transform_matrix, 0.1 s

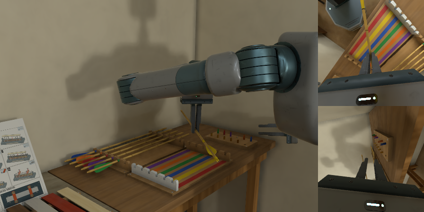R 616 -263 95, 73 67 -12, -32 18 -93, 24. L 552 146 161, 0 1 -100, 28 96 1, 7. Base. Camera -620 803 581, 90 -38 -23, -39 -92 0
right matrix: 0.599 -0.319 0.734 0.616 -0.723 0.179 0.668 -0.263 -0.345 -0.931 -0.123 0.095; gripper: 0.024
left matrix: -0.959 0.284 0.004 0.552 0.284 0.959 0.012 0.146 -0.001 0.012 -1.000 0.161; gripper: 0.007
base: 0.000 0.000 0.000

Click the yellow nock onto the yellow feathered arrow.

right matrix: 0.598 -0.315 0.737 0.616 -0.725 0.181 0.665 -0.263 -0.342 -0.932 -0.120 0.095
left matrix: -0.740 0.670 0.053 0.523 0.672 0.739 0.047 0.170 -0.008 0.070 -0.998 0.125; gripper: 0.000
